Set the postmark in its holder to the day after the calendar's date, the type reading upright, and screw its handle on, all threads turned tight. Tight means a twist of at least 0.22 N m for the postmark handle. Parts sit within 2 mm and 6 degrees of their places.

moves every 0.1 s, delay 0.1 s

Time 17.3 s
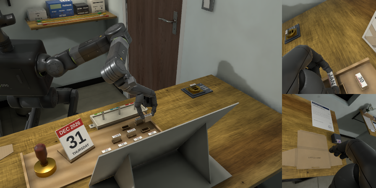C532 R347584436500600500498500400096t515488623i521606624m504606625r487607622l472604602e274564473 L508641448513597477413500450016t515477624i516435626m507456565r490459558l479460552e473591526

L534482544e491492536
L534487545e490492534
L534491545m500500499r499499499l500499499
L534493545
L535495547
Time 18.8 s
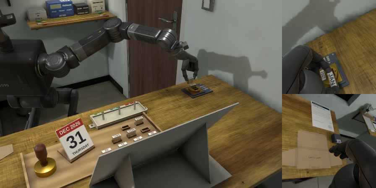C532 R347583436500600500498500400096t515488623i521606624m504606625r487607622l472604602e274564473 L561640515512597477413499450016t515476624i516435625m507455563r490457556l478458551e467598558

L519520525
L510517514
L503511505
L500504501
hold
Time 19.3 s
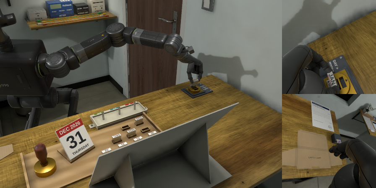C532 R347583436500600500498500400096t515488623i521606624m504606625r487607622l472604602e274564473 L567648522513597477413500450016t516476624i516435626m507455563r490457556l478458551e468602559

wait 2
L499500500
L499502500501500500500
L499504500
L499504501
L498504501
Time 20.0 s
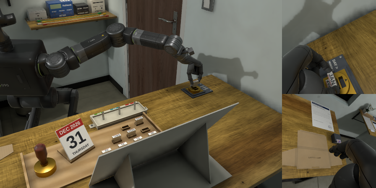C532 R347583436500600500498500400096t515488623i521606624m504606625r487607622l472604602e274564473 L567649522513597478413500450016t516476624i516435626m507455563r490457556l478458551e468603558

L498504501500500501500
L499503500
L499502500
L499501500
L499501500
